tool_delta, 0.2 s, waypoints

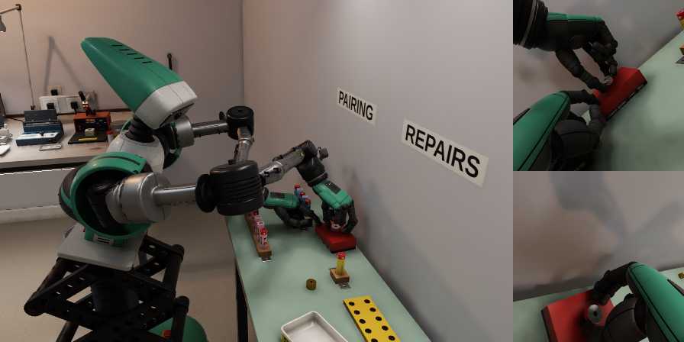R 214 551 917, 1 100 -1, 84 -1 -54, 31, tips 15 24 125, 24 70 125, 7 70 125, -10 40 66, -22 39 60. L 115 587 963, 41 91 -1, -91 41 -2, 0, tips 33 -78 95, 29 -109 121, 5 -40 64, -10 -38 59, -22 -38 54. Base. Camera 1402, 0 39 92, 100 1 0

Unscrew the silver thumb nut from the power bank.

R500499501500499544501t500500500i500500500m500500500r500500500l500500500 L499504506497499500500t500500500i499512504m500499500r500500500l500500500 B500500500
